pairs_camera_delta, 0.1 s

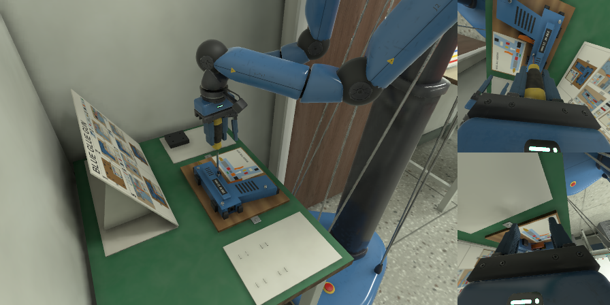R -10 -50 1035, 11 98 15, 98 -13 14, 60. L -34 -42 802, 1 78 62, -82 36 -44, 30. Base. Camera 1432, -1 -78 -62

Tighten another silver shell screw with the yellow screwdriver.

R: position x=-1 y=+0 z=+0 | L: position x=+1 y=+3 z=+3 rotation rx=+0.2 ry=+22.4 rz=+18.4 grip=-30 | base forward=+0 left=+0 turn_left=+0.0
